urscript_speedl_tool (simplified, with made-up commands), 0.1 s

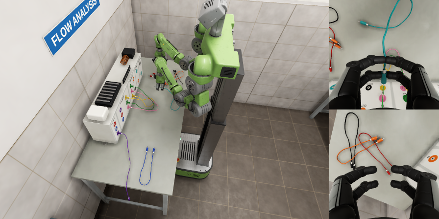R -39 1085 1416, 0 100 0, -92 0 -38, 27, tips 18 -22 130, 18 22 130, -18 21 130, -18 -21 130. L -28 1080 1094, 0 100 0, -17 0 -99, 0, tips 18 6 131, 18 -4 131, -18 -11 129, -18 11 129. Base. Camera 1284, 0 78 63, 100 0 0

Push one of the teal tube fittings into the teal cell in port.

right: speedl(in_tool([0.011, 0.004, -0.005, 0.00, 0.00, 0.00]), a=5)
right: rq_move(200)
right: set_thumb([0.000, 0.000, 0.000])
right: set_index([0.000, 0.000, 0.000])
right: set_middle([0.000, 0.000, 0.000])
right: set_ring([0.000, 0.000, 0.000])
left: speedl(in_tool([-0.001, 0.014, -0.001, 0.00, 0.00, 0.00]), a=5)
left: rq_move(255)
left: set_thumb([0.000, 0.000, 0.000])
left: set_index([0.000, 0.000, 0.000])
left: set_middle([0.000, 0.000, 0.000])
left: set_ring([0.000, 0.000, 0.000])
set_base([0.009, -0.051, 0.00])
